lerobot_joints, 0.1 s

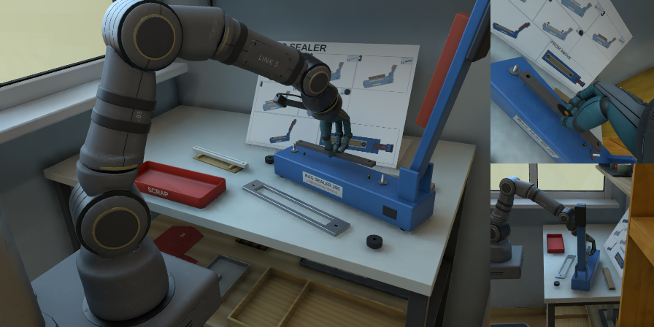R joints 31 14 7 104 12 26 -20, 515 -176 101, 0 0 -100, 97 -24 0, 11, tips 13 26 104, 17 50 105, 4 51 105. Torso joints 436. Base. Camera -280 -479 484, 75 50 -43, 53 -85 -7
{"j1.pos": 31.2, "j2.pos": 13.8, "j3.pos": 6.8, "j4.pos": 104.1, "j5.pos": 12.1, "j6.pos": 26.4, "j7.pos": -20.4, "grip.pos": 14, "thumb_x.pos": 12.6, "thumb_y.pos": 26.4, "thumb_z.pos": 104.3, "index_x.pos": 17.2, "index_y.pos": 50.1, "index_z.pos": 105.2, "middle_x.pos": 3.7, "middle_y.pos": 50.7, "middle_z.pos": 105.0, "t1.pos": 436.2, "forward.pos": 0.0, "left.pos": 0.0, "turn_left.pos": 0.0}

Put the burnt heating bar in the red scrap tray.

{"j1.pos": 29.8, "j2.pos": 9.3, "j3.pos": 7.6, "j4.pos": 108.5, "j5.pos": 11.9, "j6.pos": 26.2, "j7.pos": -19.4, "grip.pos": 0, "thumb_x.pos": 13.6, "thumb_y.pos": 38.0, "thumb_z.pos": 101.0, "index_x.pos": 16.9, "index_y.pos": 42.3, "index_z.pos": 102.4, "middle_x.pos": 3.8, "middle_y.pos": 46.3, "middle_z.pos": 103.3, "t1.pos": 436.2, "forward.pos": -0.2, "left.pos": 0.1, "turn_left.pos": 0.0}
